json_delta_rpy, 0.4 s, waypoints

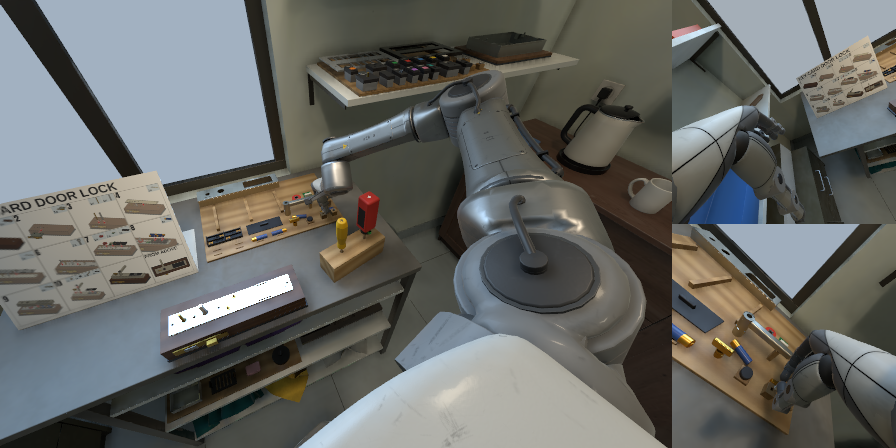R 663 -435 55, 3 -11 -99, 97 -24 6, 0, tips 18 42 122, 19 60 124, 7 47 72, -11 45 64. L 405 513 466, 0 0 -100, -100 0 0, 104, tips 9 10 133, 25 -112 135, 7 -113 135, -11 -113 131. Base. Head -39 46. Camera 117 -50 661, 54 -44 -72, -63 -78 0

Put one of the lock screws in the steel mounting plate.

{"right": {"position": {"x": -0.6, "y": 0.2, "z": 3.0}, "thumb": {"thumb_x": -0.1, "thumb_y": 3.8, "thumb_z": -1.4}, "index": {"index_x": 0.0, "index_y": -2.1, "index_z": -1.9}, "middle": {"middle_x": -0.1, "middle_y": 0.0, "middle_z": 0.5}, "ring": {"ring_x": 0.0, "ring_y": -0.8, "ring_z": 0.7}}, "left": {"position": {"x": 0.0, "y": -0.1, "z": 0.1}, "rotation": {"roll": -0.1, "pitch": 0.1, "yaw": 0.0}}, "base": {"forward": 0.0, "left": -0.1, "turn_left": 0.0}}
